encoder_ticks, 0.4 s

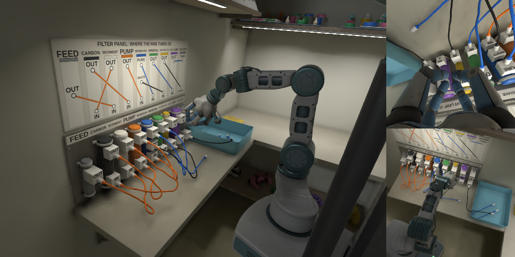R joints 61 -79 0 110 7 34 -26, 598 -35 1080, 59 8 -80, 62 59 52, 17, tips 0 -18 157, 18 0 157, 0 17 157, -18 0 157. Torso joints 578. Base. Camera -102 664 1472, 64 -65 -40, -68 -72 8
2740,1151,2046,3297,2130,2436,1757,17,0,-18,157,18,0,157,0,17,157,-18,0,157,578,0,0,2048

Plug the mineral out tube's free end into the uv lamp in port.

2676,1241,2098,3184,2209,2645,1939,17,0,-18,157,19,0,158,0,18,157,-19,0,157,578,0,0,2048
